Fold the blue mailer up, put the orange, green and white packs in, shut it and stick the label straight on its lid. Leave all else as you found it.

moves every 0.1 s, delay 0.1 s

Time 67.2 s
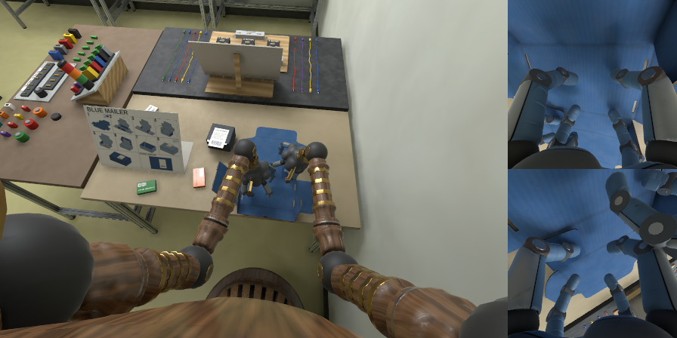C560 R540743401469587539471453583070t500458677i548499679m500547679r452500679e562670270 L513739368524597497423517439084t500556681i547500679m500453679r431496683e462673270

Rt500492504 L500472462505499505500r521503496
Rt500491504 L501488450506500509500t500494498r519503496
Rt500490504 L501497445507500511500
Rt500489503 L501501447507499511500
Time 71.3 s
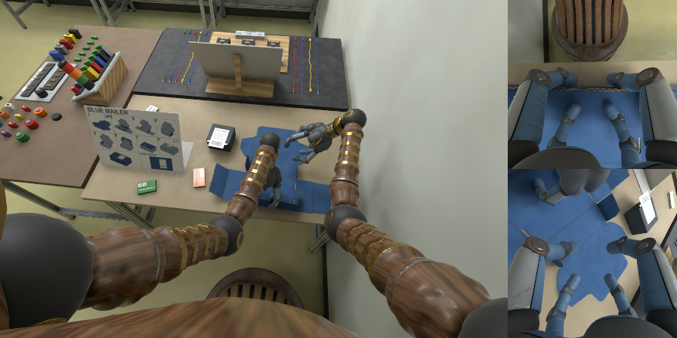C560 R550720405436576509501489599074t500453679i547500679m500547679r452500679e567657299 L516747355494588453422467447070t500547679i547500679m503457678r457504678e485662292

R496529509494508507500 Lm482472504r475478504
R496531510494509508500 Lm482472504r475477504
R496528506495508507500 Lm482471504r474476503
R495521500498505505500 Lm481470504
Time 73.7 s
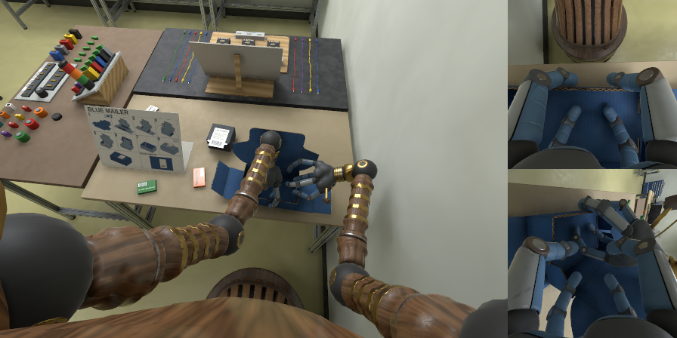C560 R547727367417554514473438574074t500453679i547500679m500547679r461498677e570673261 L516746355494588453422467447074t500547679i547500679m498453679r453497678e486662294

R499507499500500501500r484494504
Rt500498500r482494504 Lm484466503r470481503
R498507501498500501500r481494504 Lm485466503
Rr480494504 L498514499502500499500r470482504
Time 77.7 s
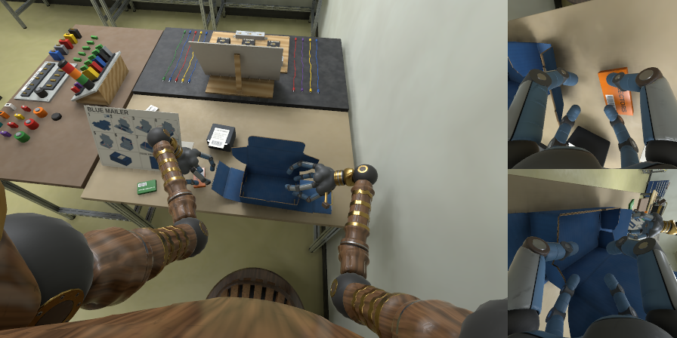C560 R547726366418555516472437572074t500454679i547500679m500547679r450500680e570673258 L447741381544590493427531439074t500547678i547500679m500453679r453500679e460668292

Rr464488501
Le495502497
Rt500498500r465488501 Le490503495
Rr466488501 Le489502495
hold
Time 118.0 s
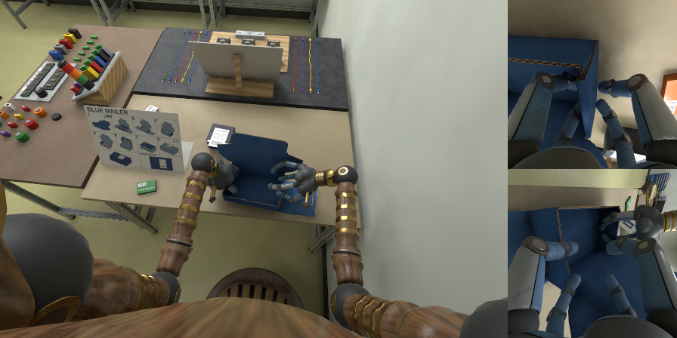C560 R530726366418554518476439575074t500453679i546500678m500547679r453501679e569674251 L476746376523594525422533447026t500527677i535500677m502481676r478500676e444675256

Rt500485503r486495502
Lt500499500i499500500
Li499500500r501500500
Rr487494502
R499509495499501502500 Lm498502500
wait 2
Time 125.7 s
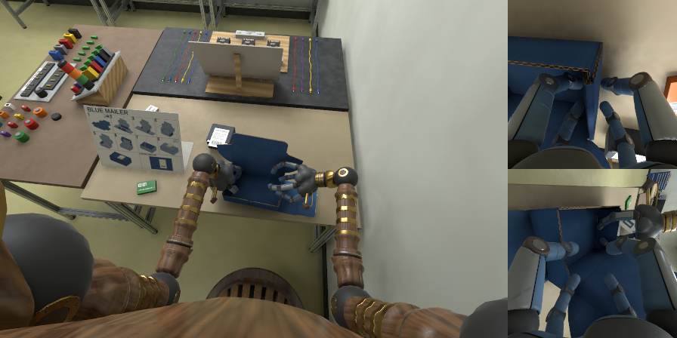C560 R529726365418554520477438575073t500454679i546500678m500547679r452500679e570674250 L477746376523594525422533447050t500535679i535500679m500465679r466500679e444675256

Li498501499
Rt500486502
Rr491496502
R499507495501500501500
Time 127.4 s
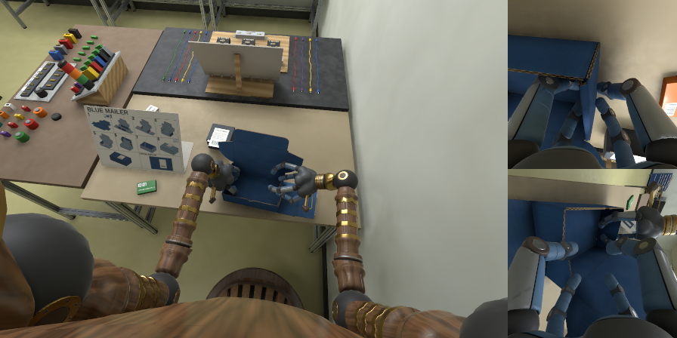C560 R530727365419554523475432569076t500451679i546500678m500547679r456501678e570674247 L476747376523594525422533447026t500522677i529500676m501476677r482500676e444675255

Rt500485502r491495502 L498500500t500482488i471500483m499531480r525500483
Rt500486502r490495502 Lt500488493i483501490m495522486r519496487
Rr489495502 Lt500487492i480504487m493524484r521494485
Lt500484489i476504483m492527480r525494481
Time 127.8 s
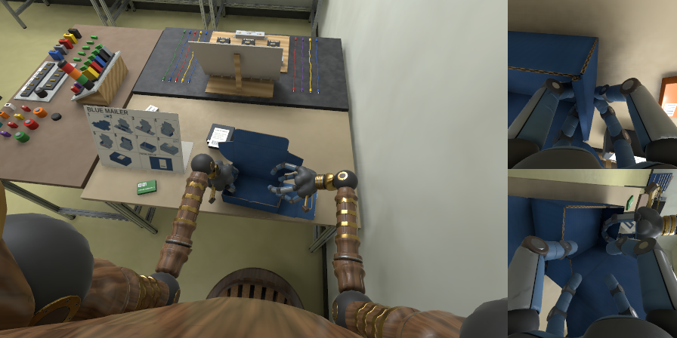C560 R529727365419554523475432569076t500451679i546500678m500547679r456500678e570674247 L475747376522594525421532447010t500514672i516498671m505485673r488503672e444675256

Rt500487502r488494503 Lt500483488i474504481m492529478r526494479
Rr487494503 Li474505480r526493479
Rt500488502 Lm491529478
Rr486494503 Li474506480
Rr485494503 L499499500m490529479r526492480
Rt500489502 L499499500500500499500
Rr484494503 Li473507479m489528479r526491480
Rt500490502
Rr483494504 L499499500500500501500
L500499499501500504500t501483489i473508478m488528479r526490480
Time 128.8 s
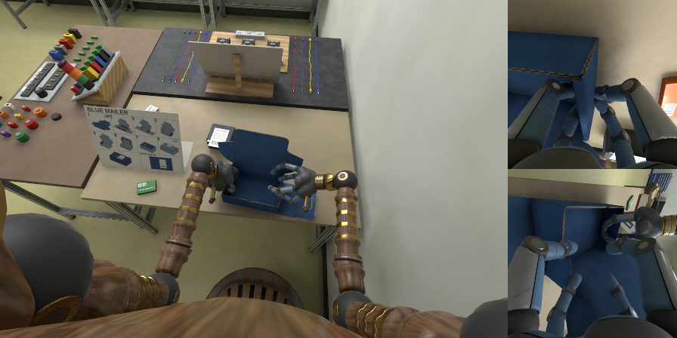C560 R529727365419553523475432569076t500452679i546500678m500547679r456501678e570674247 L475747376522594525421532447010t500514672i516498671m504485673r488503672e444675256

Rt500490502r482493504 L500499499502500507500
Rt500491502r481493503 L500500500502500508500
Rr481493503 L500500500501500508500t501483488i473509477m488528479r526489479
R499508496499501501500 L500499500501500508500
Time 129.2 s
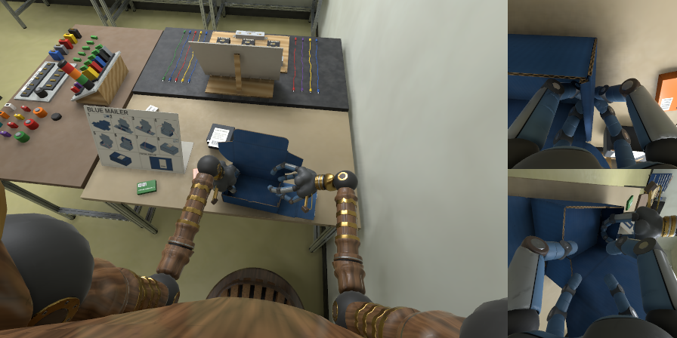C560 R529727365419553523475432569075t500452679i546500678m500547679r456501679e570674247 L475747376510596528418523448009t500515673i515498670m503486673r489503672e444675256

Rt500492502r480493503 L500500499502500509500t501483488i473510477m487527480r526488479
L499500499502500509500
R500507496r479492503 L499500500502500509500
L499501500502499510500t501483487i473512476m487526480r526486479
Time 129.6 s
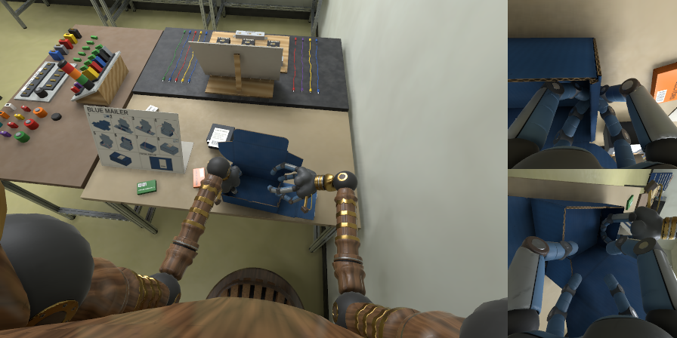C560 R529727365419553524475432569075t500453679i546500678m500547679r455501679e570674246 L475747376499595530415516449010t500515673i515497670m503486673r488504672e445675256

Rr478492503 L499501499502499509500
Lt501482487i473513476m486526481r527485478
Rr478491503
Rr478491503
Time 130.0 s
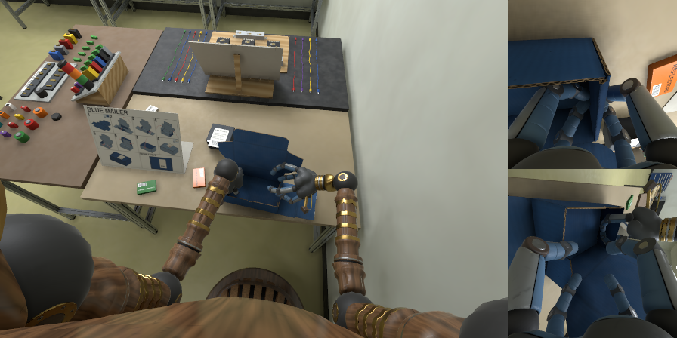C560 R529727365419553524475431569075t500452679i546500678m500547679r454502679e570674246 L476747376492594532414510449010t500516673i515497669m503486672r488504673e445675256

Rt500493501r479490503 Lt501481487i473514476m485525482r527483478
hold
Rr480489503 Lt501481486i472515475m484525482r528482477
Lt501487491i478506483m489518488r522492484
Rr481488502 Lt500496497i494504496m496506497r506496496
Rt500494501 Lt500501500i501500500m500499500r499500500
Lt500502500i501500500m500499500
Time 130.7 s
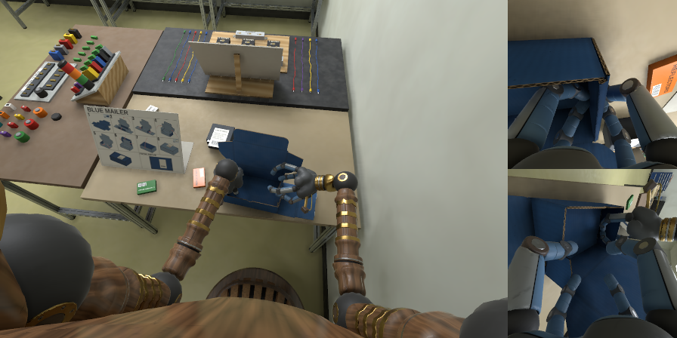C560 R529727365419553524475431568075t500452679i546500678m500547679r452502679e570674246 L475747376492594532414510449013t500517674i516496670m504485673r487505673e445675256

Rr481488502 Lt500502500i502501500m499498500r498500500
Rr481487502 Lt500502500i502501500m499498500r497500500
Rr482487503 Lt500508502i510502503m498491502r488499502
Rt500495502 Lt500517503i524503507m497479504r479497504
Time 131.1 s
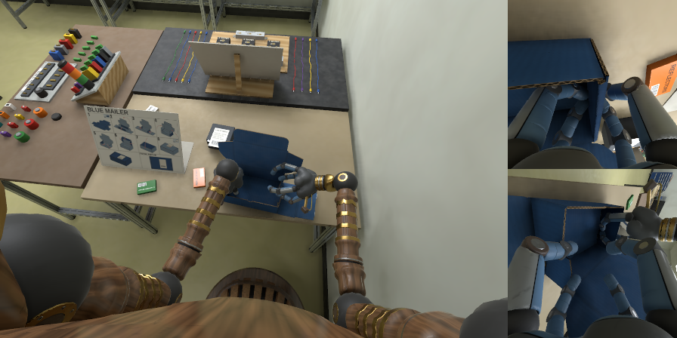C560 R529727365419553524475431568075t500452679i546500678m500547679r452502679e570674246 L475747376491594532415509449019t500520674i519497670m504482673r483504673e445675256

Rr482486503 Lt500523504i536504508m496468505r474497505
L500500500t500520503i539504506m496466504r477497504
Rt500495501 Lt500513502i533504503m498483502
Li529503503m500497501r492499501
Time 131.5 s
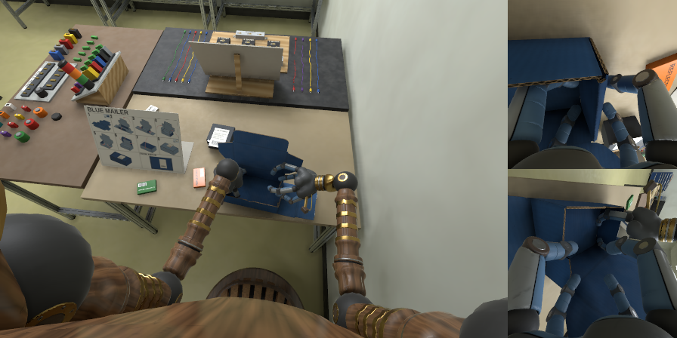C560 R529727365419553524475431568075t500453679i546500678m500547679r453500679e570674246 L475747377491594532415509449078t500545679i550500676m499448678r455501679e446675257

Li526503503m501505500
Rt500495501 Lt500501500i524502504
Rr482487503
Li522502505
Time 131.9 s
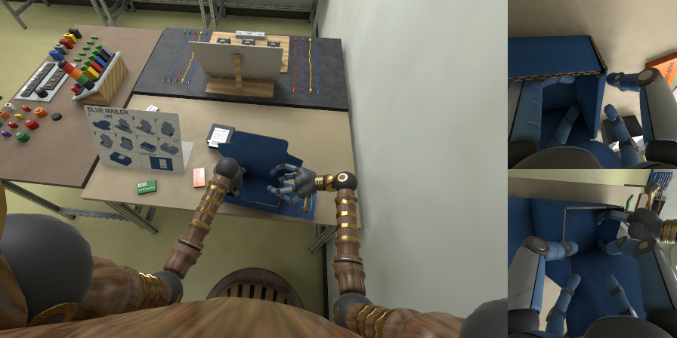C560 R529727365419553524475431568074t500453679i546500678m500547679r453500679e570674246 L475746377491594532415509449075t500547679i554501676m500452679r453501679e446675257

hold
Rr481488502 Li521501505
Li521501505
Rt500495501r481489502 L500504497500500499500i521501505
L500503496500501497500i521501505
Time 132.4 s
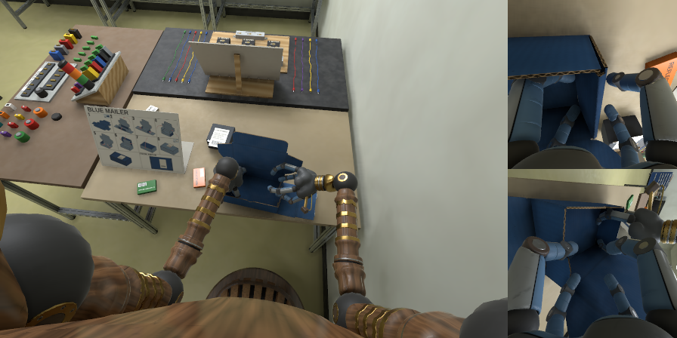C560 R529727365419553524475431568074t500453679i546500678m500547679r454499679e570674246 L475746377491595531415509449075t500547679i554501678m500452679r453501679e446675257

Rr480489502 L501502495500501496500
L501502495500501496500i518500504
R500507497496500502500r480490503 L500501496500501496500i516500503
R500507497495500502500 L500501497499500496500i513500502
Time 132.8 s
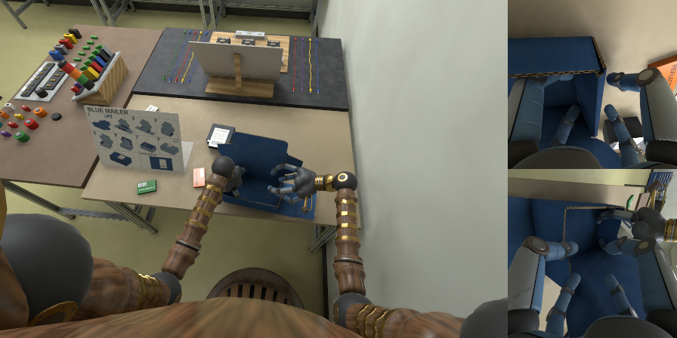C560 R529727365419553524476432569074t500453679i546500678m500547679r454499679e570674246 L476745376498595530415514449075t500547679i559501681m500452679r453501679e445675256

R500507497495500502500r479490503 L501500497499500496500i510500501
R500507497494500502500 L502498497500501496500i506500500
L500492498503501495500i500500499e489500493
L499486500505500493500i491500498
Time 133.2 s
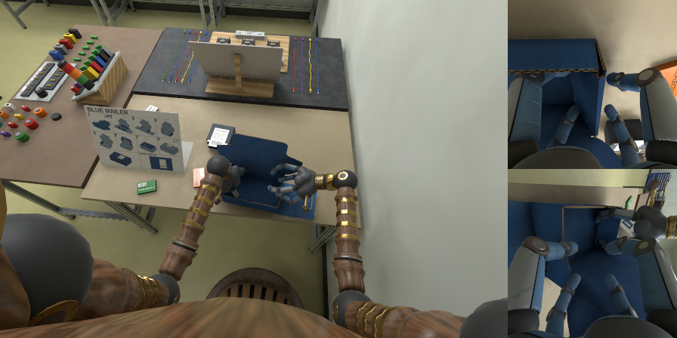C560 R529726364418553521476435572075t500452679i546500678m500547679r454499679e570674248 L476743375505595530416520450075t500547679i569500682m500452679r453501679e442675254

Rr479490503 L498483501506500492500i486500498
L498482501506500492500i486500497
Rr479491503 L498483501505499492500i486501497
L497484501505499492500i486503497
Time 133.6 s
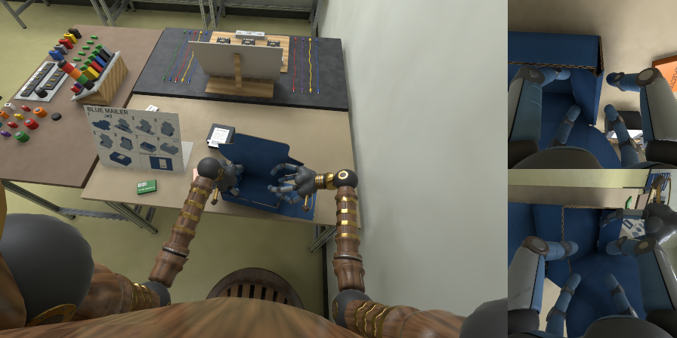C560 R529726364418554521476435572075t500452679i546500678m500547679r454500679e570674248 L476736376516591538420534451075t500547679i560497680m500453679r453501679e438674249

Rt500497501 L494488501504498491500i487504497
Rr478490503 L491492501503495490500i488505497
L488498501502493489500
Rt500499500 L487503501501492489500i491504497
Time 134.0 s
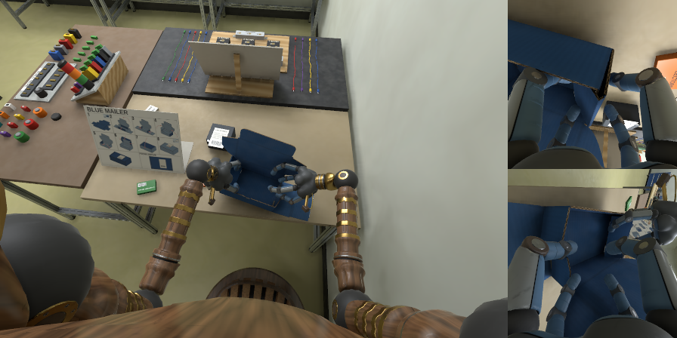C560 R529727364418554521476435572077t500451680i546500678m500547679r453500679e570674248 L474732376524587544427546449075t500547679i553499679m500453679r453501679e434673243

L486505501500491490500t500497499i493501498m500504499r505499499
Rt500501499r479490502 L487504501499491491500t500494498i490500497m499509497r509499497
L492502500500495494500t500491497i489499497m499514496r513500495
Rt500501500 Lt500503501i499499502m499498501r496500501
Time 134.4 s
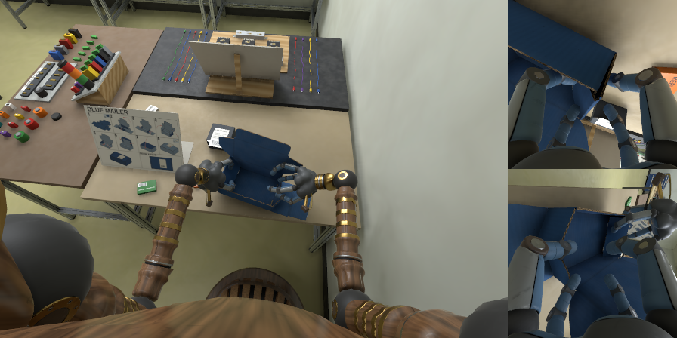C560 R529727364418553521476435572076t500451679i546500678m500547679r452501679e570674248 L470734377530583547442555441067t500543677i546500677m501457677r459500677e433673241

Rt500501500 L501500500500500500500i502500503m499493503
Rt500503499i497500499m500496499r499496500 L501500500i505500503
Rt500506498i492500498m500491498r508498498 Li503501502m500496501
Rt500507498i490500498m500489497r511498497
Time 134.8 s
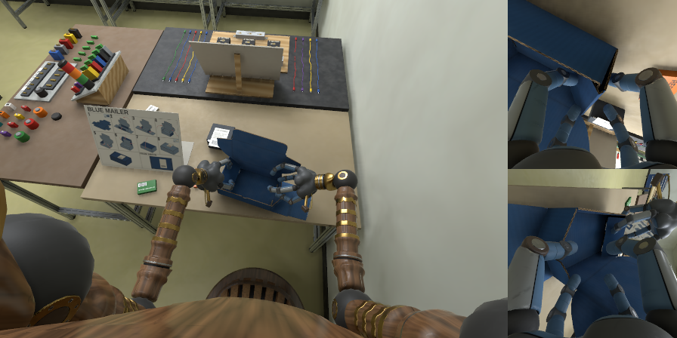C560 R529727364418553521476435572070t500455678i544500678m500544678r455503678e570674248 L469734377531582547442556441075t500547679i547499680m500453679r454500679e433673241

Ri493500498m500493498r508497498
Rt500501500i499500500m500499499r501497500 Li499500499
Rt500498501i503500501m500504501r496498502 Lt500499500
Rt500497501i505500501m500505501r494498502
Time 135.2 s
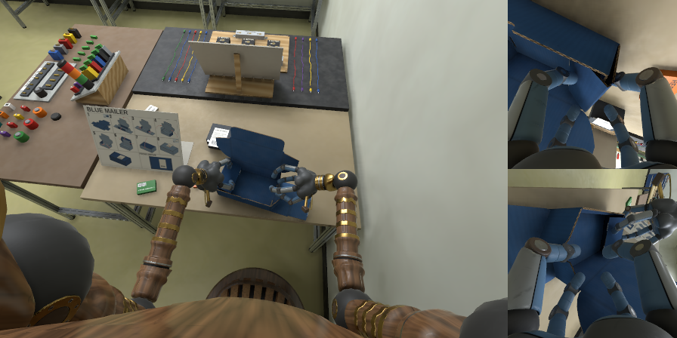C560 R529728363418553520477436573060t500459677i539500677m500539676r463502676e570674247 L469734377531582547442556441076t500548679i548500680m500452679r453500679e433673240

Rt500497501i505500501m500505501r493498502 Li499501499
Rt500497501i504500501m500504501r492497502
R500502498501501500500t500497501i503500501m500503501 L502500496500498500500i499501499
L504500492500497500500
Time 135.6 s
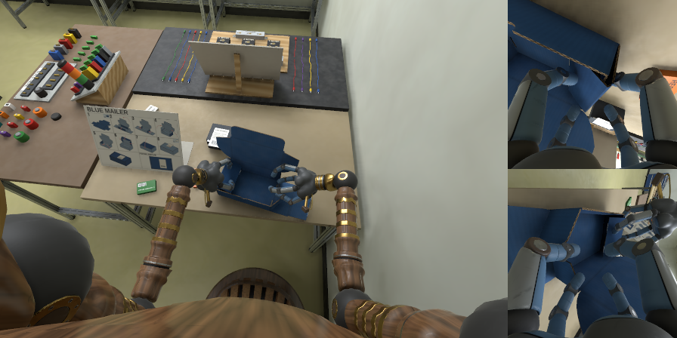C560 R529728363418553520477436573066t500457678i543500678m500543677r462503676e570674247 L469734377531582548442556440076t500548679i547500679m500452679r453500679e433673240

R500503497502500499500t500497501i502500501m500502501 L505500490500497500500
L504500490500497500500
R499504498501500500500r493497502 L504499490500497500500
L505499491500497500500i501500501
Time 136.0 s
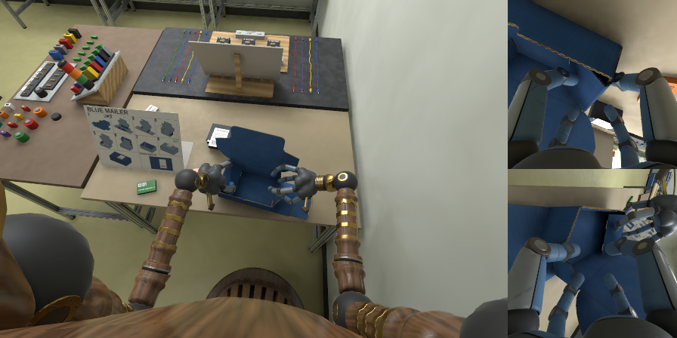C560 R530728364419554522476434571067t500459677i545500679m500545679r462502676e570674246 L471734373528583549445556438076t500548679i546500678m500452679r453500679e431672236

L506500491500497499500
L507500491500497499500t500498499
L505500494
L503500498500499499500t500497499
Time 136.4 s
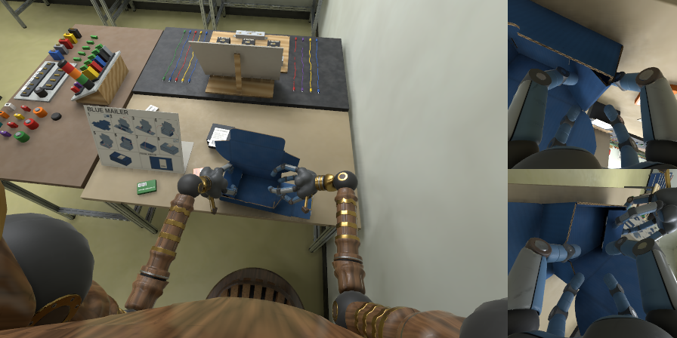C560 R530728364419554522475434571066t500459677i545500679m500545679r461503676e570674247 L472734370526583550447556436076t500548679i548500679m500452679r453500679e430671233

Li499500500
hold
R499504497
hold
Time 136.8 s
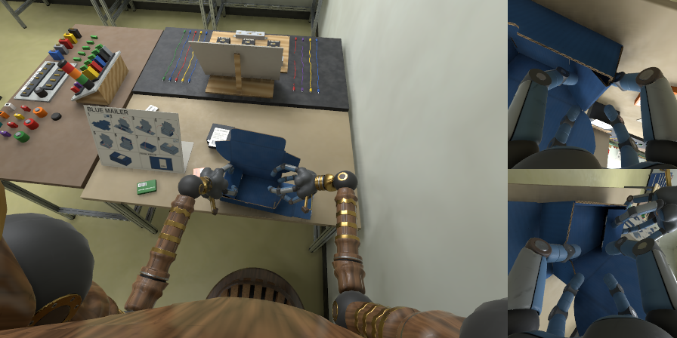C560 R530728364419554522476434571066t500459677i545500679m500545679r461503676e570674247 L472734370526583550447556436076t500548679i547500679m500452679r453500679e430671233

Lt500497500
Li499500499
hold
Lt500497499
Lt500497499
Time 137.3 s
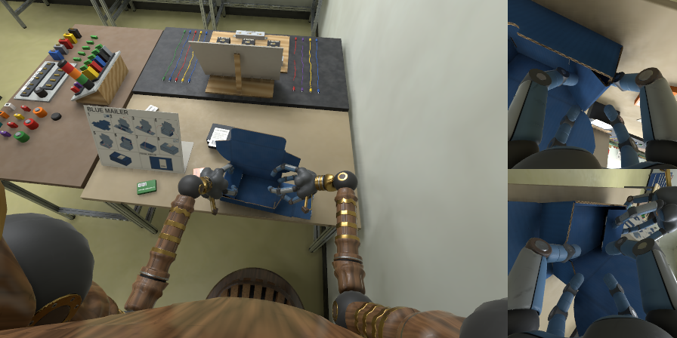C560 R530728364419554522475434571066t500460677i545500679m500545679r460503676e570674247 L472734370526583550447556436075t500547679i547500678m500452679r453500679e430671233

hold
hold
Li500500501
hold
Li501501501
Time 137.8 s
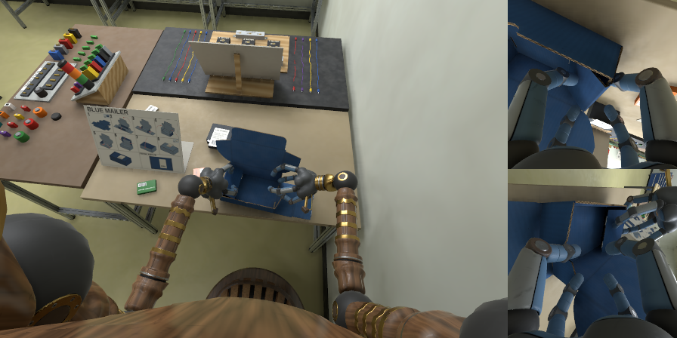C560 R529728364419554522476434571066t500460677i545500679m500545679r460502677e570674247 L472734370526582550447556436075t500547679i547500679m500452679r453500679e430671233

hold
hold
Li500501500
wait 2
Li500501499
hold
Lt500498499
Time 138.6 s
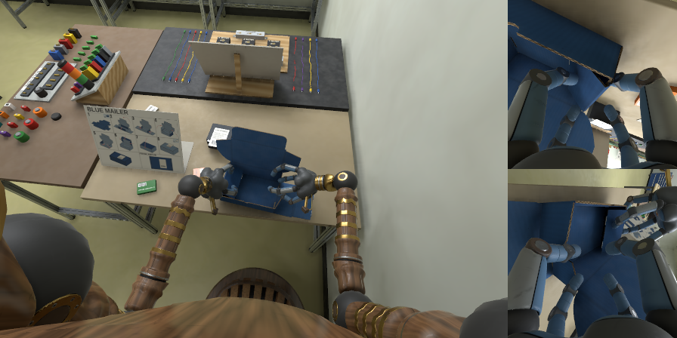C560 R529728364419554522476434571066t500460677i545500679m500545679r459502677e570674247 L472734370526582550447556436075t500547678i547500678m500452679r453500679e430671233

hold
Li500500501
L502500501t500499500
L501500504
R499504497 L500500506
R498505497 L499501507
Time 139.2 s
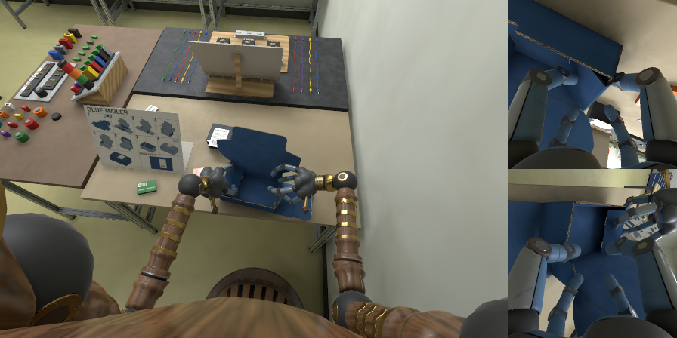C560 R529728364419554522476434571066t500460677i545500679m500545679r459503677e570674247 L472734372526582550448556436075t500547679i548500679m500452679r453500679e431671235

R498506497 L499500506
R498507496
R498507496 Li499500499
R497508496 L499500499
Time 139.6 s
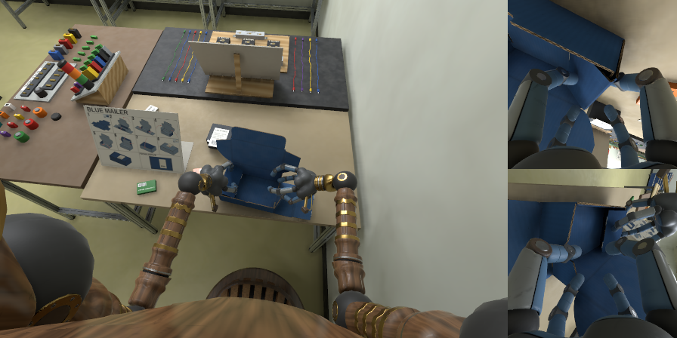C560 R529728364419554522475434571064t500462676i545500679m500545679r461504676e570674246 L472734373526582550448556436075t500547679i547500679m500452679r453500679e432672236

R497508496
R497509495 L500500499
hold
hold
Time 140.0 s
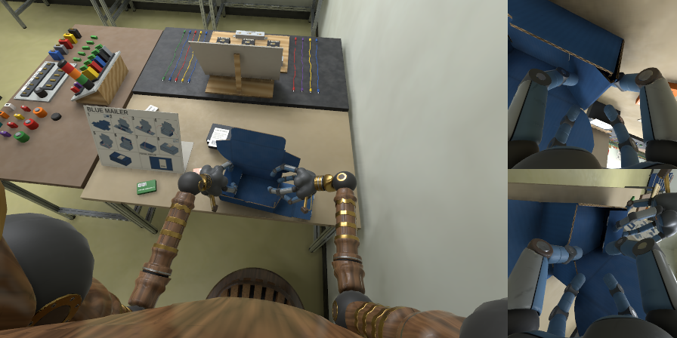C560 R529729364419554522475434571061t500464676i545500679m500545679r463504675e570674247 L471734373526582550448556436074t500546679i547500679m500452679r453500679e432672236

hold
R497508496498501502500 Lt500500501
R498509496497501502500
R498510496497501502500 Lt500501500
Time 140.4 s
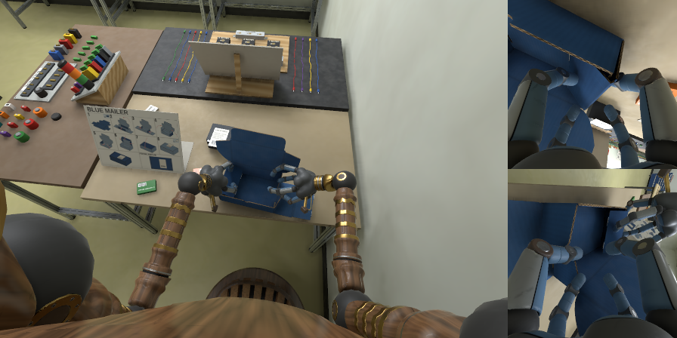C560 R529729364419554521475435572061t500464676i545500679m500545679r464505675e570674248 L471734373526582550448556436074t500546679i547500679m500452679r453500679e432672236

R498510496497501502500 L500500500500499501500
R498511496497501503500 L498499502502496504500
R498511495497501503500 L496499503505492507500
R497510495 L496499504506491509500
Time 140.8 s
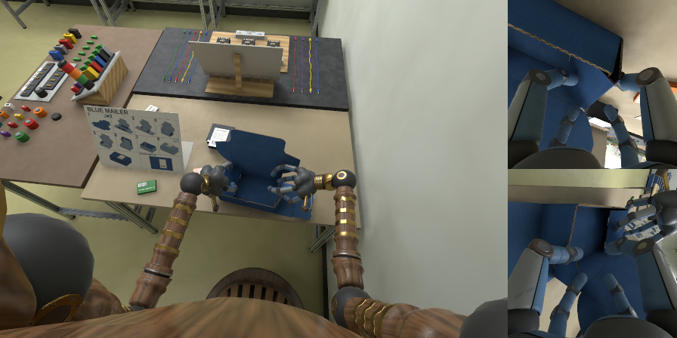C560 R529730364418554519476437574061t500465675i545500679m500545679r468506673e569674250 L470734374516582555449555434075t500547679i548499679m500452679r453500679e432672235

L495499505506491509500
L495499506506491509500i499501500
L495500505505491509500
L497500503504494506500i497502500
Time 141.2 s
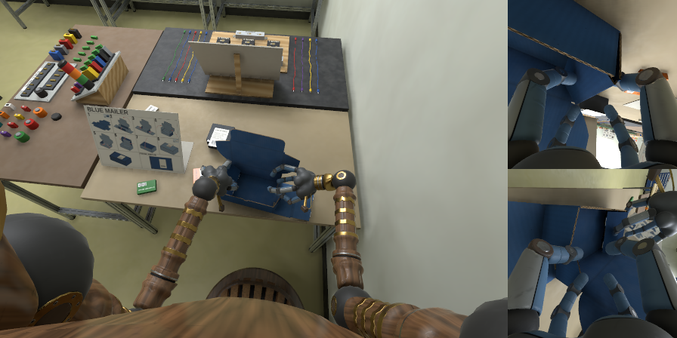C560 R529730365418554520477437574061t500465675i545500679m500545679r469506673e569674250 L468734377500579562450554432075t500547679i550499679m500452679r453500679e434672235

Li496502500
R498508496499500501500
Li495501500
L499500500i495501499
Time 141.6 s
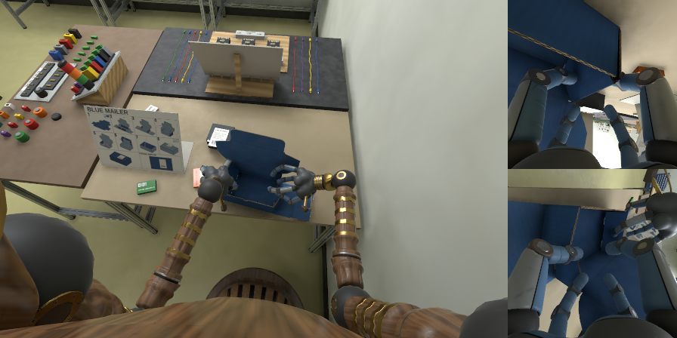C560 R529730364418554519476437574061t500465675i545500679m500545679r469506673e569674250 L468734377498578563451554432075t500547679i549500680m500452679r453500679e434672235

hold
hold
L498502502500501500500i495501498
L497504504500502500500
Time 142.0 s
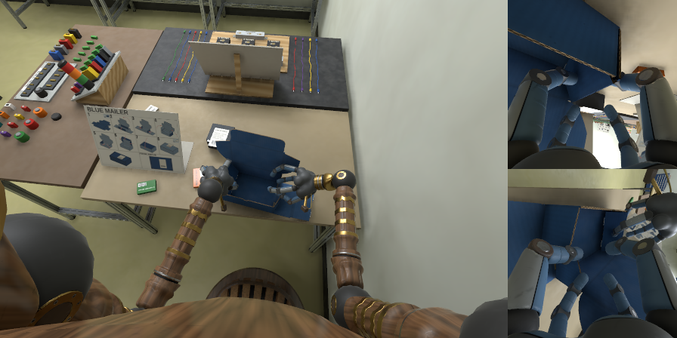C560 R529730364418554519476437574061t500465675i545500679m500545679r469506673e569674250 L467734378498578563450554432075t500547679i548500679m500452679r453500679e434672235

L498506503500502501500
L499506501
L500506500500501500500
L500506500500502500500i499501500
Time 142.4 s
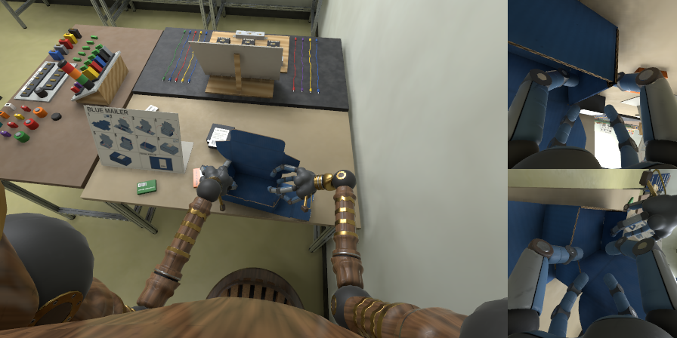C560 R529730364418554519476437574061t500465675i545500679m500545679r470506673e569674250 L467737379500578563448554433075t500547679i545500678m499452679r453500679e434672236

L498504501500506501500m501501500
L496502502500510501500i500501501
L494502503500513502500
L494501503500514502500i500502500m503501500
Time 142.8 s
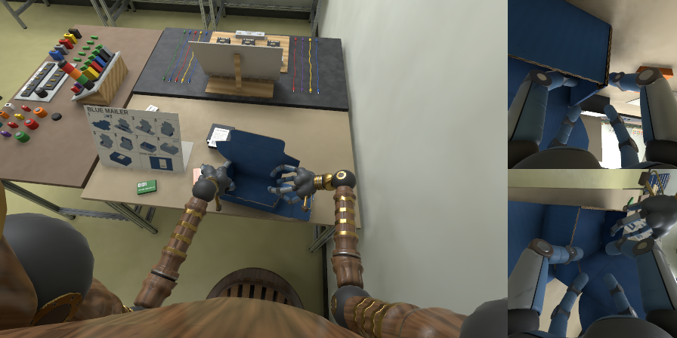C560 R529730365418554519476437574061t500465675i545500679m500545679r470506673e569674250 L466737380508577563438553443075t500547679i547499679m498452679r453500679e432672236

L494501503500514502500m503501500
L495501503500513502500m504501500
L496501501499508502500
Li496505499m505501500
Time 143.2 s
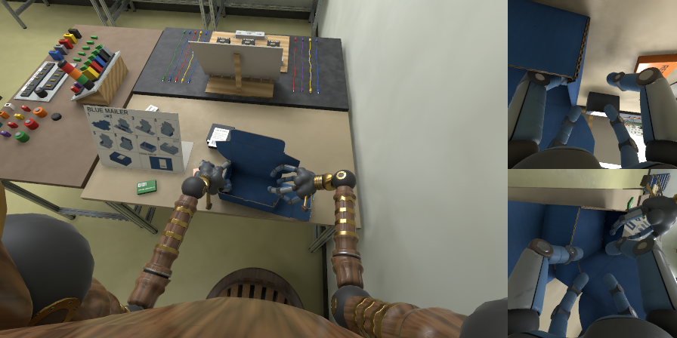C560 R529730364418554519476437574061t500465675i545500679m500545679r470506673e569674250 L465737381516577561430552452075t500547679i550497680m498453679r453500679e430672237

Li494506499
Li494507499m506501500
L499502499i493507498
L501501498500501504500i492508498m507501500
L502500498501502506500i492508498
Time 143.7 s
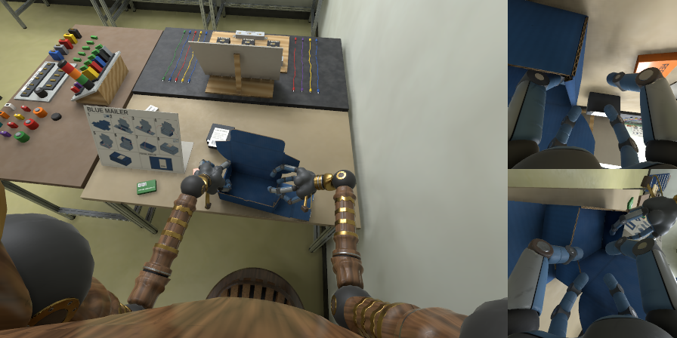C560 R529730364418554519476437574061t500465675i545500679m500545679r470506673e569674250 L465737381514577562428551452074t500547679i550497680m497454679r453500679e430672237

L501502498500502505500i491509498m508500500
L500505498499502504500i491509497m509499500
L498507498498503503500i490509497m510499501
L497508498498504503500i490510497m511498501
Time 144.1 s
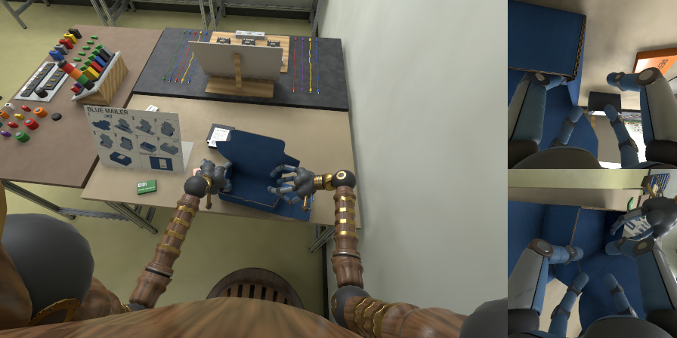C560 R529730365418554519476437574061t500465675i545500679m500545679r470506673e569674250 L465737381513578561426549454073t500547679i549497679m495455678r453500679e430672238

L497508498
Li489511497m513498502
Li489512497m514497502
Lm515497502
L498507497498501503500i488513497m516497502
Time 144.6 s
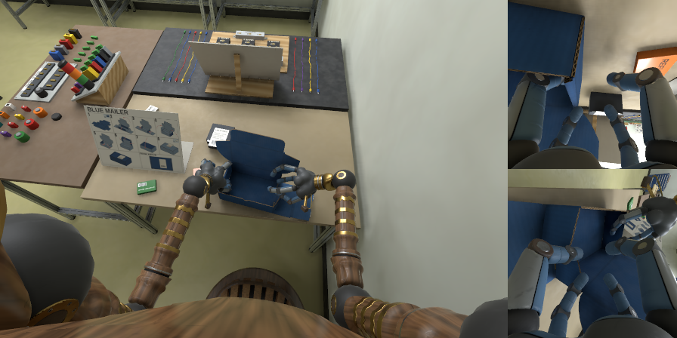C560 R529730365418554519476437574061t500465675i545500679m500545679r470506673e569674251 L465737382514577562426550455073t500547679i549497679m495454678r453500679e430672238

L499504497499499502500m516496502
L500500497500498502500i488514496m517496502e497499500
L501496497501499503500m518496501
L502493497501500504500i487513496m519495501
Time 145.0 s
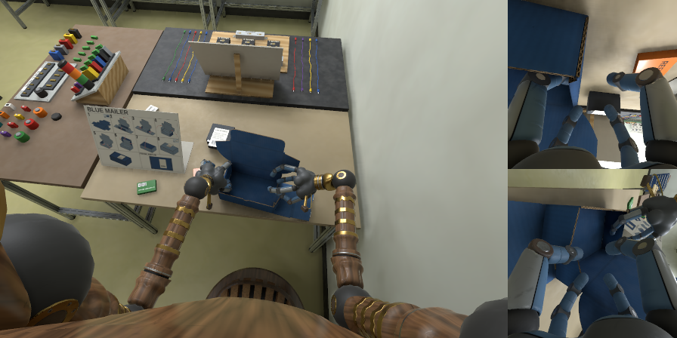C560 R529730364418554519476437574061t500465675i545500679m500545679r470506672e569674250 L466736381512577563428550452071t500547679i550501680m497456679r453500679e430672236

L501495497501501503500m518493501
L500500498500503502500i485510495m518492501
L499504499499505502500i484507494m512493500
L498506501498505502500i492506496m492501499
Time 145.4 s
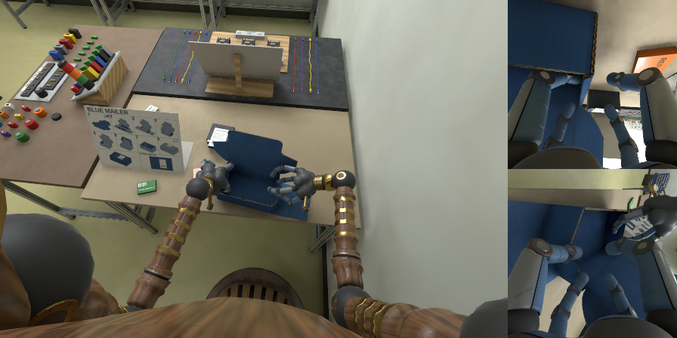C560 R529730364418554519476437574063t500463676i545500679m500545679r470506672e569674250 L466736381512577563426549454078t500547679i541507677m515449679r453500679e429671237

L496506501498503501500i494505497m489503499
L496506500498502501500i496504499m489503500
L496506500498503501500i499500501m493502500
L495506500i500502501
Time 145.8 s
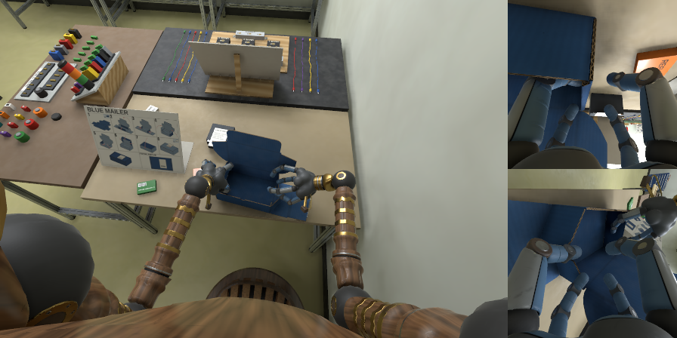C560 R529731364418554519477437574064t500462676i545500679m500545679r470506672e569674250 L465738381513579560424547455075t500547679i540506676m503452679r453500679e430672238

L496504500499501500500i501501501
Li501501501
L498501499i502500501m498501500
Li503499501
